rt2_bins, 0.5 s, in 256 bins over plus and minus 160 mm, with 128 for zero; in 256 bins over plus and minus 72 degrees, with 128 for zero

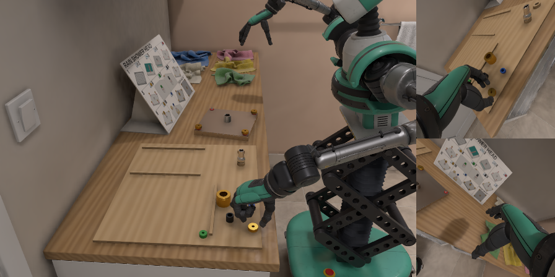R 400 -328 239, 0 0 -100, 100 0 0, 96, tips 15 -12 123, 21 106 124, 4 106 125, -13 107 122, -28 104 102. L 416 538 45, 0 -1 -100, -88 48 0, 30, tips 15 -24 124, 24 -69 126, 6 -69 125, -10 -40 65, -22 -40 59. Base. Camera 446 1185 625, 10 -87 -49, -100 -10 -3

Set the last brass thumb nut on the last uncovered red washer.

0 128 128 128 128 128 128 0 128 128 128 128 128 128 128 128 128 128 128 128 128 128 128 128 129 118 128 128 128 175 128 128 128 128 128 128 128 128 128 128 128 128 128 128 128 128 128 128
